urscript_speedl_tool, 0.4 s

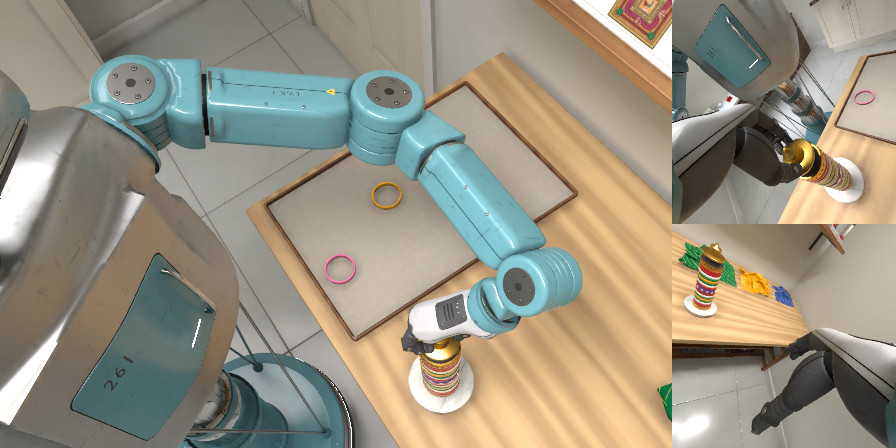R -98 814 -210, 0 100 0, 97 0 -24, 96, tips 15 -12 123, 21 106 124, 4 106 125. L 8 858 272, -1 100 0, 100 1 10, 28, tips 16 -22 124, 22 -67 127, 4 -63 125. Base. Camera 1119, -14 87 47, 99 15 0

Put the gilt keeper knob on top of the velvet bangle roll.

speedl(in_tool([0.000, 0.000, 0.000, 0.00, 0.00, 0.00]), a=5) # right
rq_move(0) # right
set_thumb([0.000, 0.000, 0.000]) # right
set_index([0.000, 0.000, 0.000]) # right
set_middle([0.000, 0.000, 0.000]) # right
speedl(in_tool([0.000, -0.001, 0.001, 0.00, -0.01, -1.65]), a=5) # left
rq_move(166) # left
set_thumb([-0.003, -0.007, 0.000]) # left
set_index([-0.002, -0.022, -0.004]) # left
set_middle([0.000, -0.015, 0.000]) # left
set_base([0.000, 0.000, 0.000])
